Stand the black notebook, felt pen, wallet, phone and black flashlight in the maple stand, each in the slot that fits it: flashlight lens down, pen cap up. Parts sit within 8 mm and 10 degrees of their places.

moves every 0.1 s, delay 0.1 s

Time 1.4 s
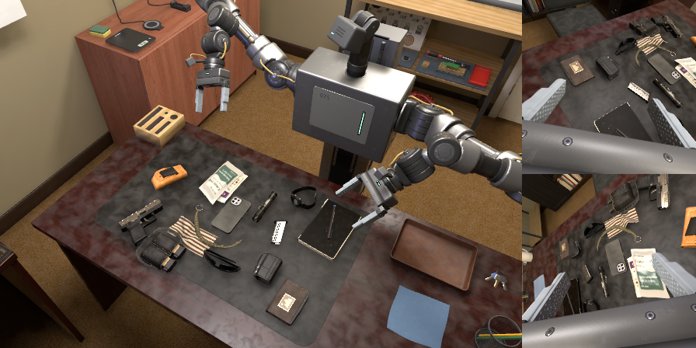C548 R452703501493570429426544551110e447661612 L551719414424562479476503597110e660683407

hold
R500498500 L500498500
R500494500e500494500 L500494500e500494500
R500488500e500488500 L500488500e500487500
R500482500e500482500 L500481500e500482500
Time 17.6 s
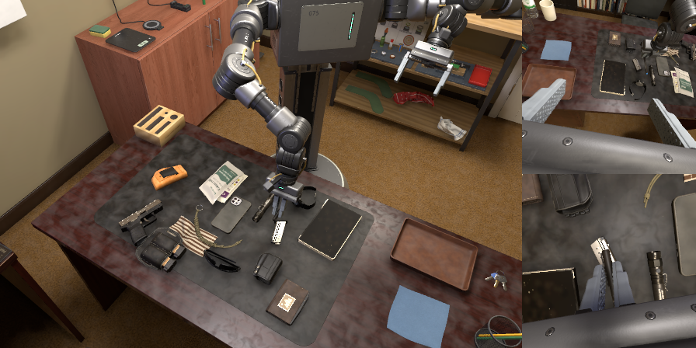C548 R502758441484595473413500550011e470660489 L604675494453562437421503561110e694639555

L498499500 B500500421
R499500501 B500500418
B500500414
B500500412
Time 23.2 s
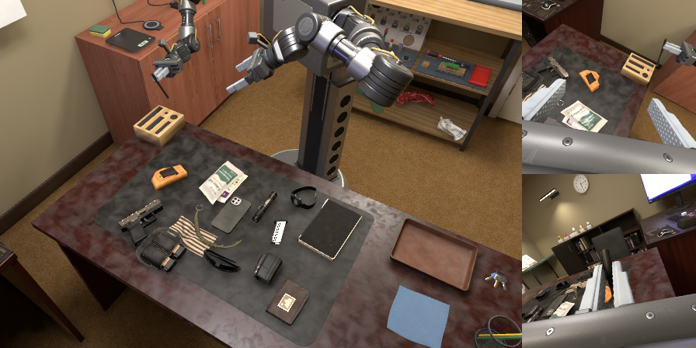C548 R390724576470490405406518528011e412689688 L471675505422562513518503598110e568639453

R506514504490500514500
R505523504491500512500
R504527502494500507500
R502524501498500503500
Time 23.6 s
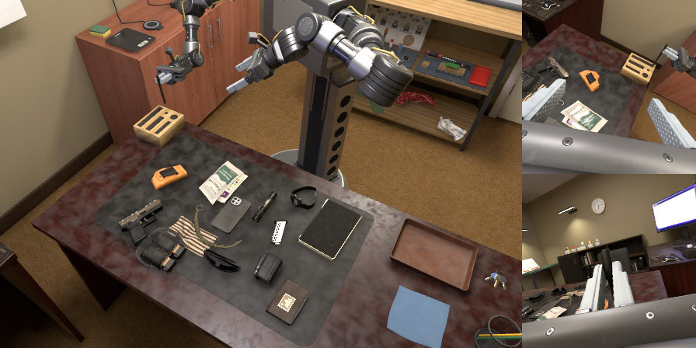C548 R393729578475471408403502526011e416703682 L471675505422562513518503598110e568639453

R500514500e507514497
hold
hold
R500500500
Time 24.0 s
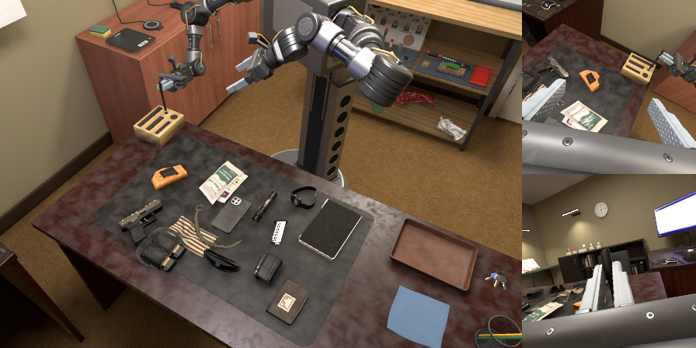C548 R393735578476469408403500526011e419709679 L471675505422562513518503598110e568639453

hold
hold
R501505500500501501500
R501511500
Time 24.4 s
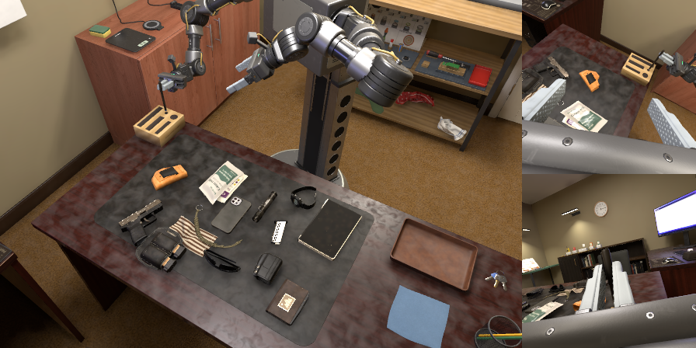C548 R393736578475469408403500526011e419709680 L471675505422562513518503598110e568639453

R501515500
R500515500
R500518500e511517496
R500520500e513520495
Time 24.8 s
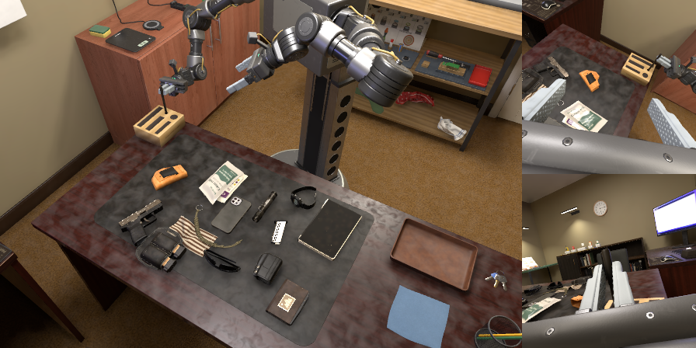C548 R393742578475469408404499526011e421713677 L471675505422562513518503598110e568639453

R500519501
R500514500
R500508500
hold
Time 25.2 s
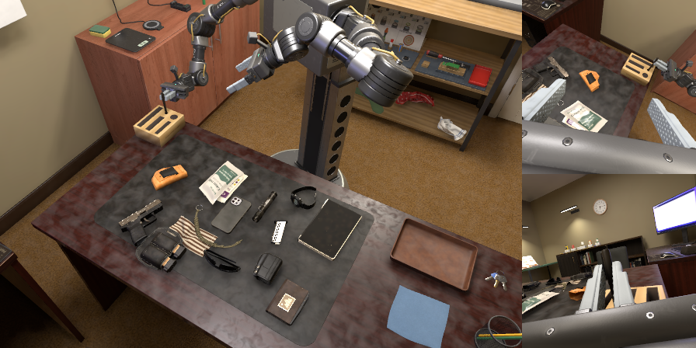C548 R393749578475469408404499526011e425720675 L471675505422562513518503598110e568639453

hold
R500500500500500500513
hold
hold
hold
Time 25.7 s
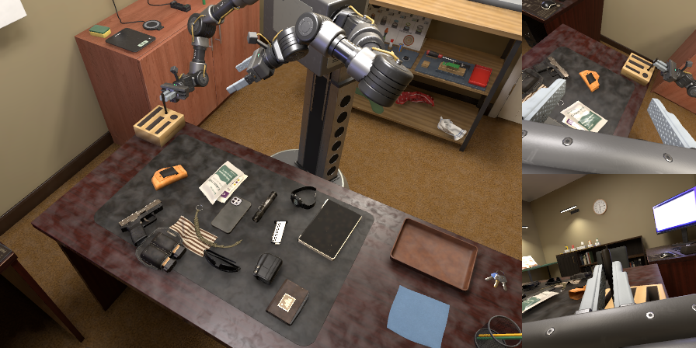C548 R393749578475469408404499527018e426721675 L471675505422562513518503598110e568639453

hold
hold
R500499502 L501501498
R502495509 L504507490501497499500
R504489517501500500500e499489524 L508514479501494498500
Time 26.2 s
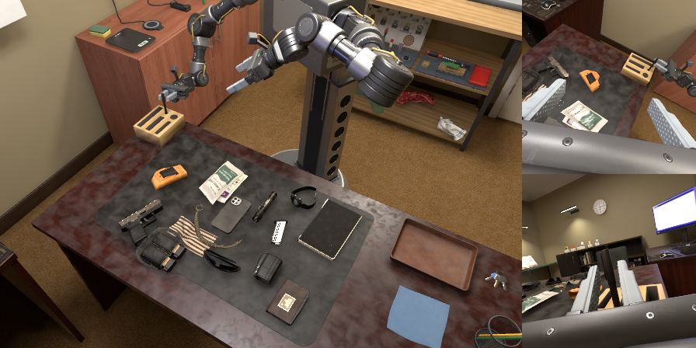C548 R393749579475469408404500527024e426721675 L471675504422562512518503598110e568639453

R505482521505500499500 L513521467502491496500
R506477520510500497500 L516527458502489495500
R504475514515500496500 L518531452503487495500
R503477508517499496500 L519533451503486495500
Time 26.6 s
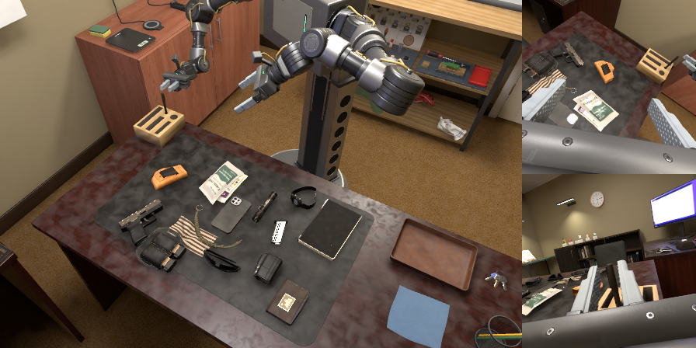C548 R395741587473479406404500527024e423710688 L476685489425566504505499600110e576645452

R502479505518499496500 L519532451503486495500
R501480505518499495500 L518531452502487494500
R501479506518499495500 L518531452502487494500e520509504
R502479506518499495500 L519532452502487494497
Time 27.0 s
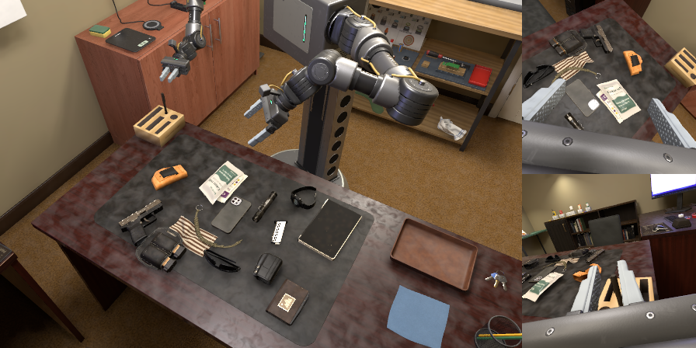C548 R396732589473504404404500527024e419690701 L484698469431572493485496599110e588653452

R502479506518499495500 L519531451503486495500
R502478506518499496500 L519531452503486495496
R502479507518500496500e505467513 L519532452502487495500
R502479507518500495500 L519532452502487494500
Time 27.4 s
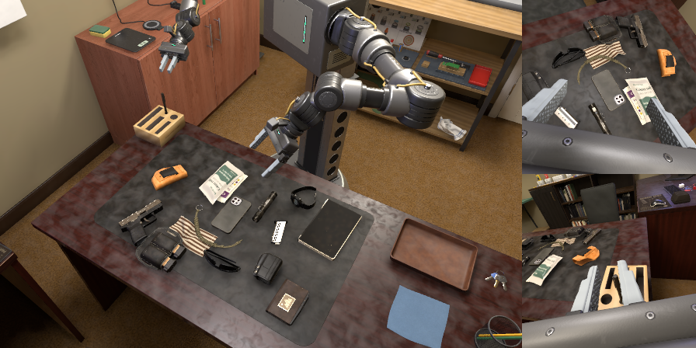C548 R397724591475530408403499526024e421675710 L491711449439577483466493594106e594657454

R502480507518499495500 L520532453502487494500
R502483507517499496500 L519532453503486495500
R501485505513500497500 L519532452503486495500
R500490503509500498500 L518531453502487495500
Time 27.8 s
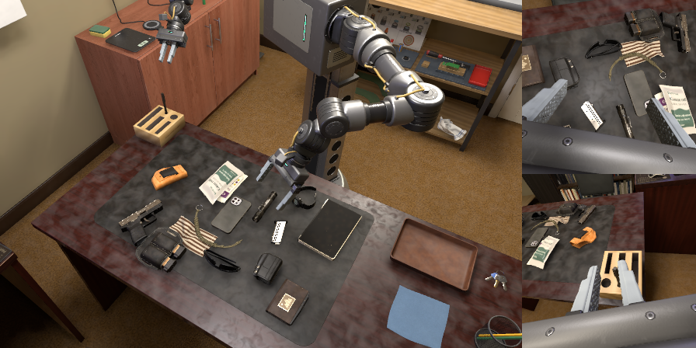C548 R398715594477552418403499526024e422665712 L499724429449583476449493586106e595660454

R500495502505500498500 L519531454502487494500
L519530454502487494497
L518530453502486495500
L518531453502486495500
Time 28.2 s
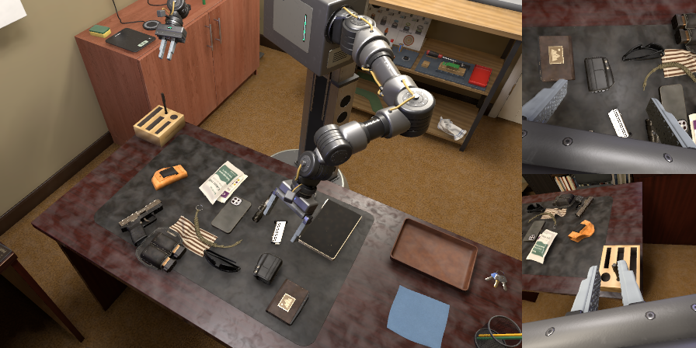C548 R398713595479557421403500526024e421662711 L507737409461587471433495574103e591663453

L518532454502487495500
L518533455502487495500
L516535460502488495500
L513537467501490496500
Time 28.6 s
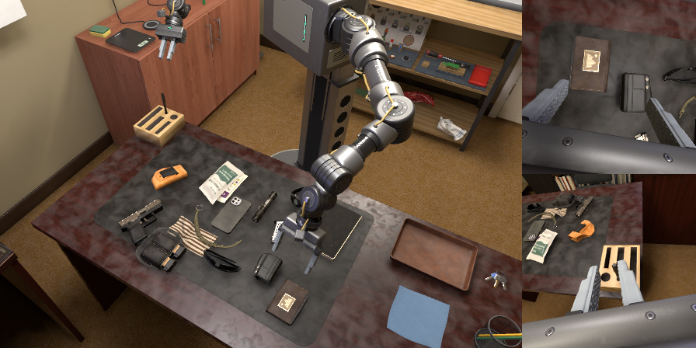C548 R398714595479557421403500526024e421662711 L515751390473591468420498560103e580668451

L508534479501494497500
L503526490
L499515497
L499505500499499500500
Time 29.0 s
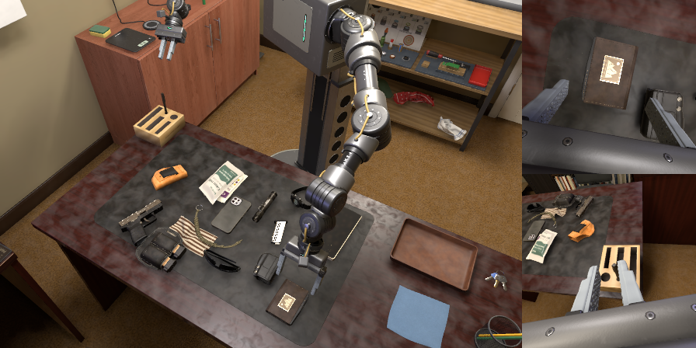C548 R398714595479557421403500526024e421662711 L518764383479592468416500555103e567676452

hold
hold
hold
hold
L499500500
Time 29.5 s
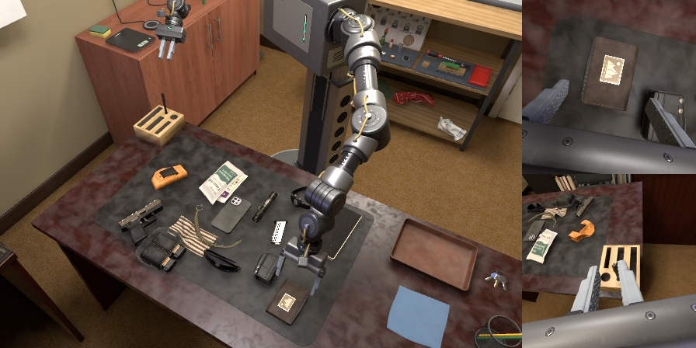C548 R398714595479557421403500526024e421662711 L518764383479592467416500554103e567677452

L499500500
hold
hold
L500512500
L500524500
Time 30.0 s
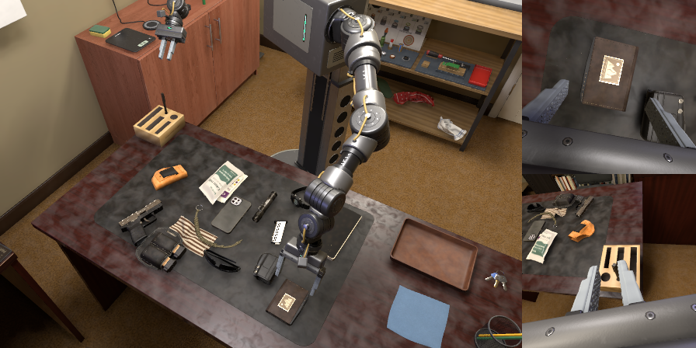C548 R398714595479557421403500526024e421662711 L517764383479592467416500554103e566677452

L500532500
L500532499
L500526500
L500517500
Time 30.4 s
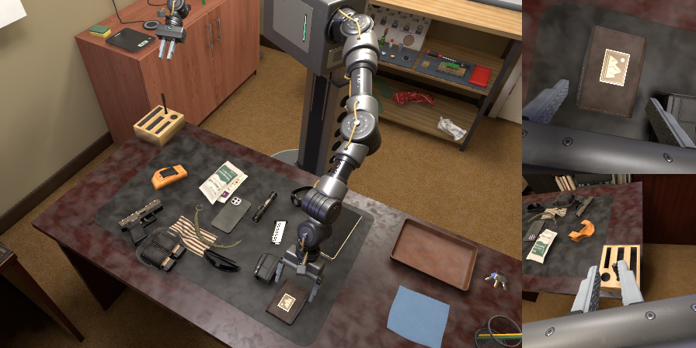C548 R398714595479557421403500526024e421662711 L517776382479592467416500554103e560684454

L500509500
hold
hold
L500500500500500500460
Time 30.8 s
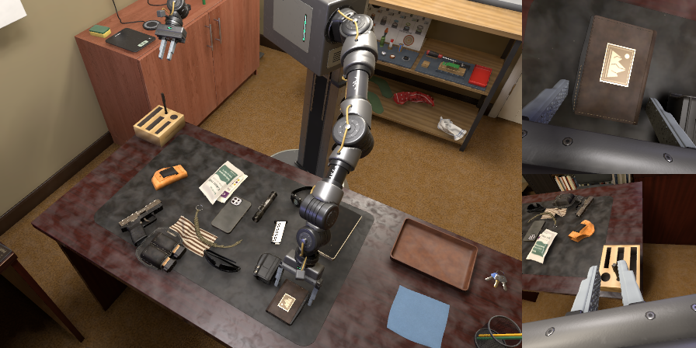C548 R398714595479557421403500526024e421662711 L517781383479592467416500554103e557688455

L500500500500500500460
L500500500500500500460
hold
L500500500500500500460
L500500500500500500490
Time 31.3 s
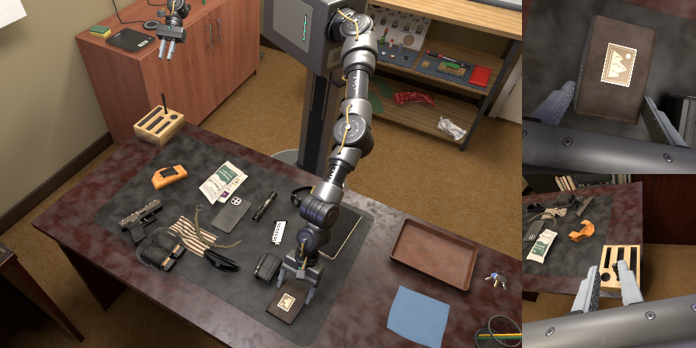C548 R398714595479557421403500526024e421662711 L518780383479592467416500554085e557688455

L500500500500500500490
L500500500500500500490
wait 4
L500489500
L500477500
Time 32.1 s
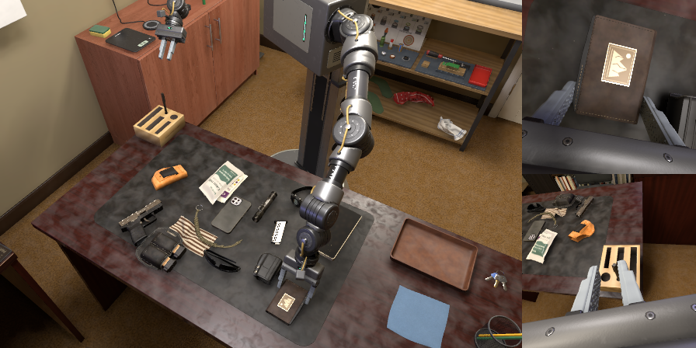C548 R398714595479557421403500526024e421662711 L517780383479592467416500554084e557688455

L501466500
L500461500
L500465500
L499475500e507481496
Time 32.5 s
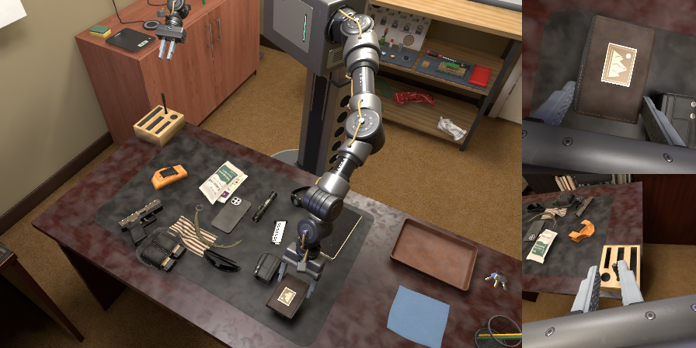C548 R398714595479557421403500526024e421662711 L518769382479592467416500554084e564679452

L499487500
L500495500
hold
hold
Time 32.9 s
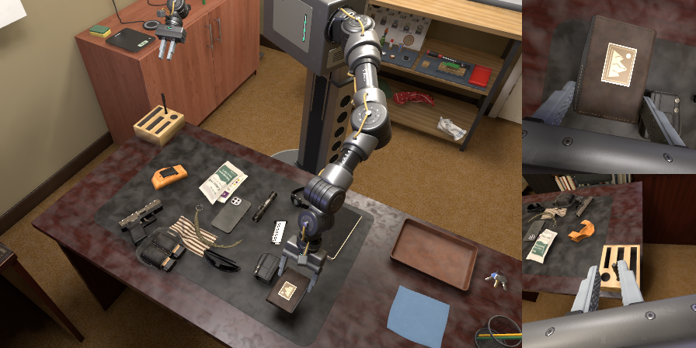C548 R398714595479557421403500526024e421662711 L517762383479592467416500554084e566674451

hold
hold
L499488501
L498475504501499500500
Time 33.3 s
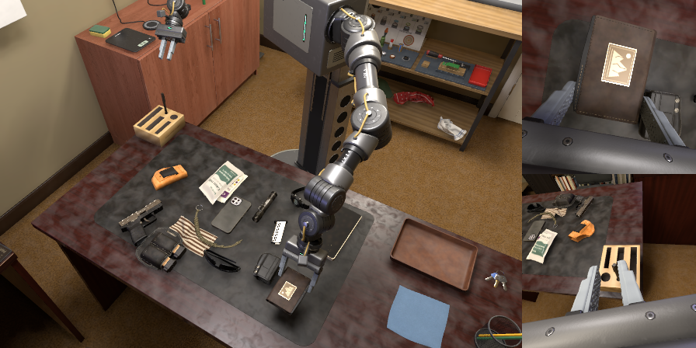C548 R398714595479557421403500526024e421662711 L517762383479592467416500554084e567674451

L492463512503498501500
L484460522506496502500
L476468533509494502500
L469480542511492503500
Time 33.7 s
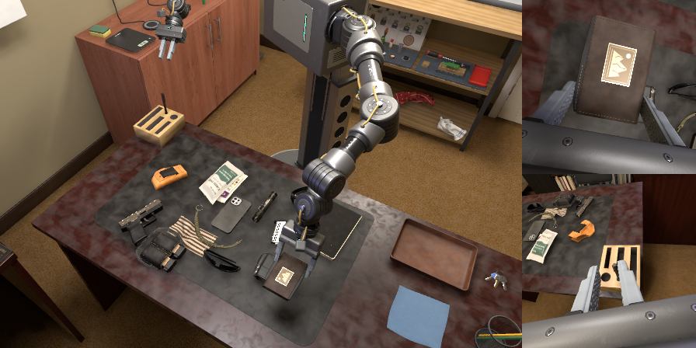C548 R398714595479557421403500526024e421662711 L513747389479593471413496550084e570667450

L465491547512491503500
L464496549513491503500
L464498549514491503500
L463498550514491503500
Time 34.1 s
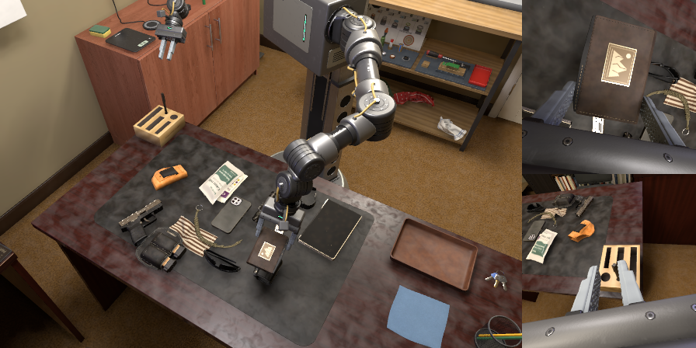C548 R398714595479557421403500526024e421662711 L500743408478596484408485537084e566665450

L464498549513490503500
L464498549513491504500
L464497549513491504500
L465497548513491503500e482502503
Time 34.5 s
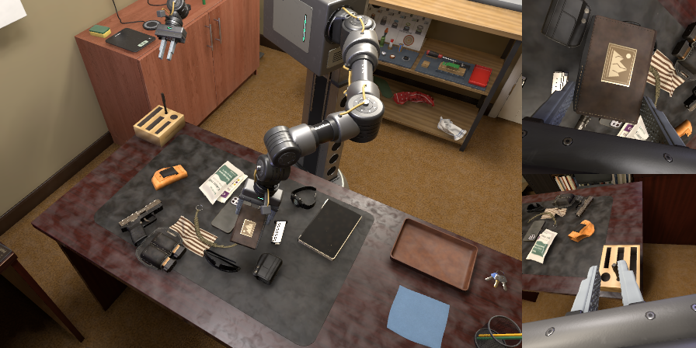C548 R398714595479557421403500526024e421662711 L485742428474597499405475521084e559667451

L464497549513491503500e481498503
L464497548513491504500e481500502
L464497548513491504500
L465497548513491504500
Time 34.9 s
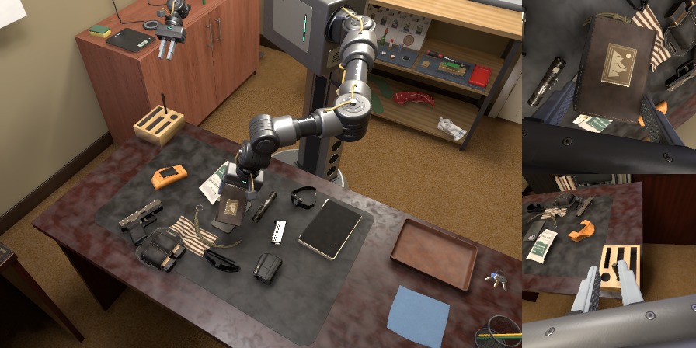C548 R398714595479557421403500526024e421662711 L470741448469594513405469502084e551667452

L465496547513491503500
L464496547513491503500
L464496547512491504500
L463496548512490504500
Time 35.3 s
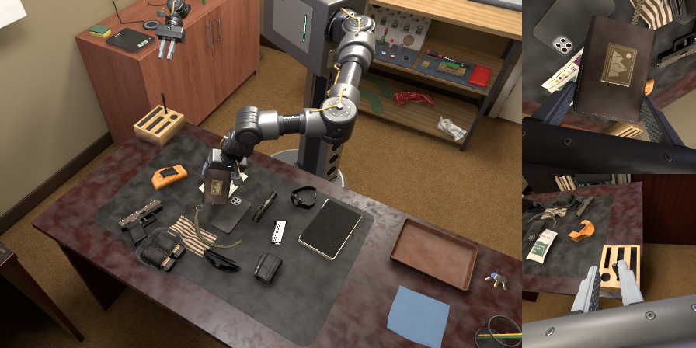C548 R398714595479557421403500526024e421662711 L456740468463589526407466484084e543672455

L464496547513490504500
L464496547513491504500
L465496546512491504500e479514511
L464495547512491503500
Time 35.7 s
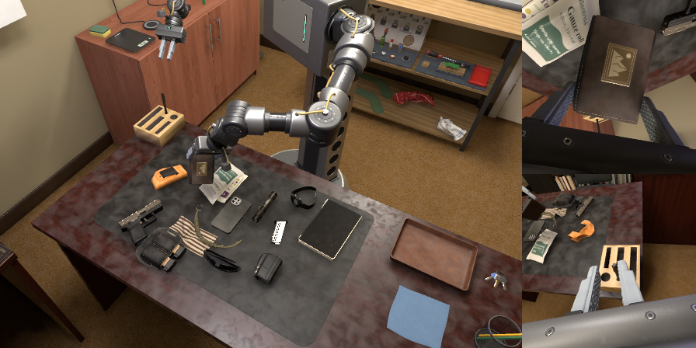C548 R398714595479557421403500526024e421662711 L441739488454582535413466465084e535679459

L464495547513491503500
L463495547513491504500
L464496545512490504500
L465496545512490504500
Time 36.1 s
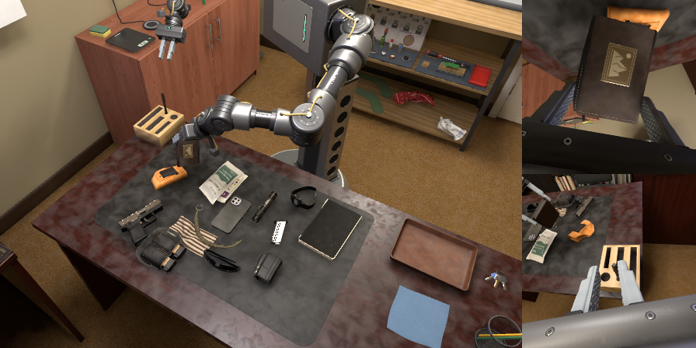C548 R398714595479557421403500526024e421662711 L426737507446573543420471448084e525686465

L465495546513490504500
L465495546513491504500
L464495546512491504500
L463496546512491504500
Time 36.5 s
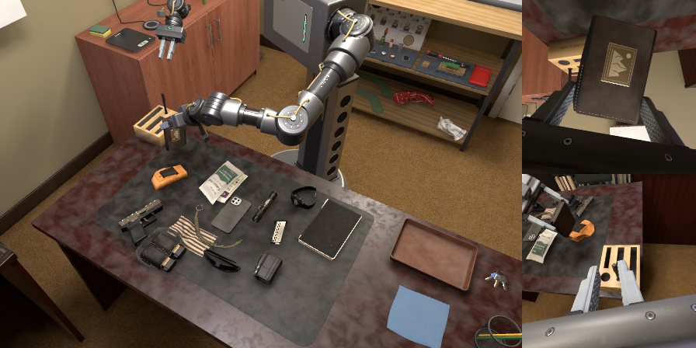C548 R398714595479557421403500526024e421662711 L411735526437562547429478433084e516695475

L464495544512490504500
L464495545513490504500
L465495544512490504500
L465497545512491503500
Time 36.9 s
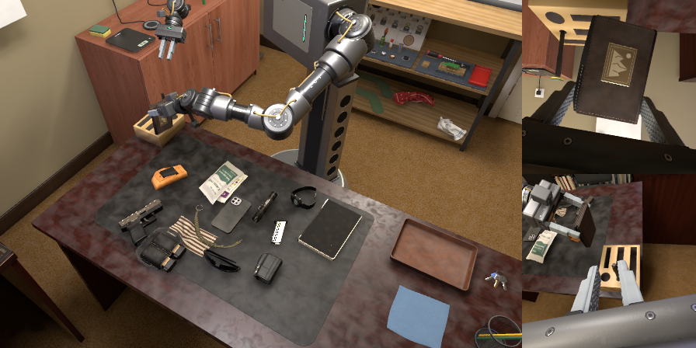C548 R398714595479557421403500526024e421662711 L396733545428550548440488421084e506703489

L468506540511492503500
L473516534509493503500
L483523521506495502500
L493521508
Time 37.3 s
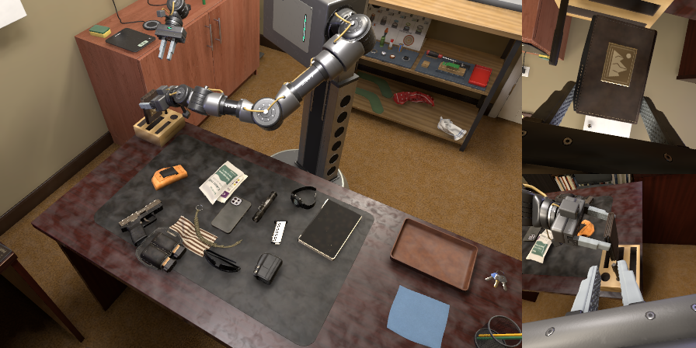C548 R397714595479557421403500526024e421662711 L384737561421540547449499414084e499710506

L499514501500499501500
hold
hold
L500500500500500500500
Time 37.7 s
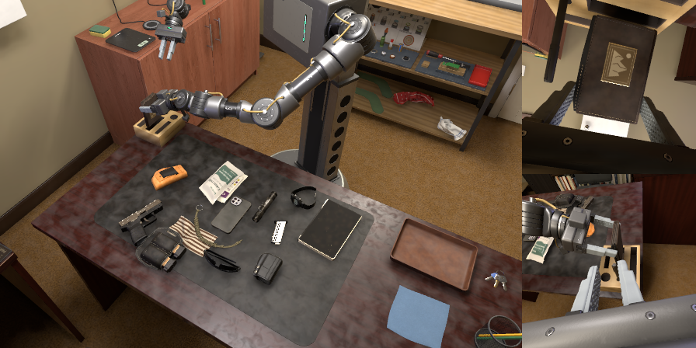C548 R398714595479557421403500526024e421662711 L383742562420539546450499413084e498713511

hold
hold
L500505500
L500510500
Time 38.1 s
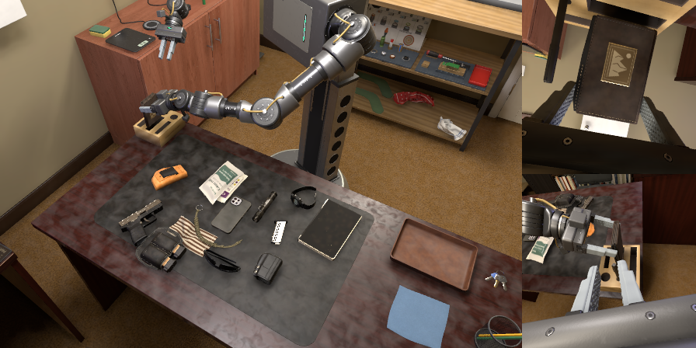C548 R398714595479557421403500526024e421662711 L383742562420539546450499413084e498713511

L500513500
L500513500
L500517500
L501519500
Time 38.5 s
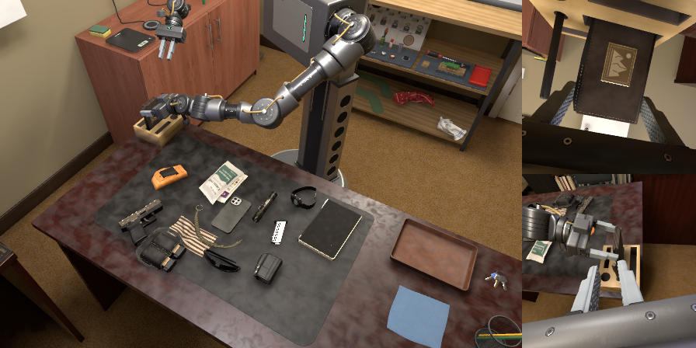C548 R398714595479557421403500526024e421662711 L383747562420539546450499413084e498714513

L501518499
L500512500
L500506500
hold
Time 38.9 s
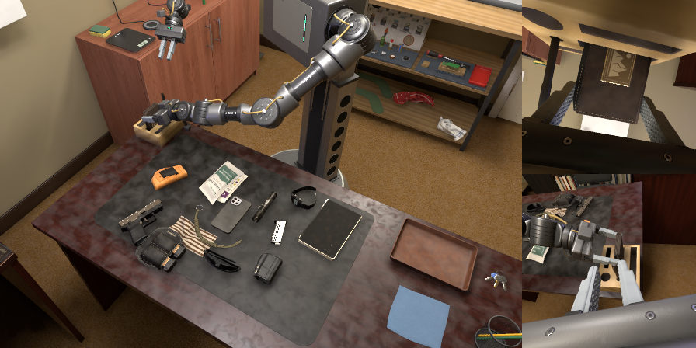C548 R398714595479557421403500526024e421662711 L383754562420539546450499413084e499716515

hold
hold
L500500500
L500500500500500500514
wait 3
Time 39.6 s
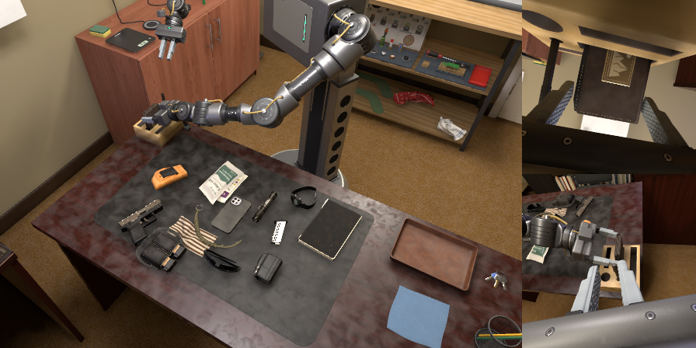C548 R398714595479557421403500526024e421662711 L383754562420539546450499413097e498716516

L504496498
L511488494
L516482485498502499500e512497471
L518483475494505498500e509487465
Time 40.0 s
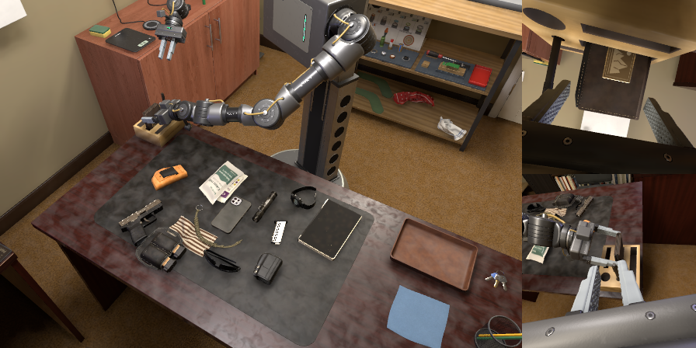C548 R397714595479557421403500526024e421662711 L384752562420539546450499413098e500717513

L514488467490509497500
L509497465488511496500
L505502465486512496500
L506504465485512496500
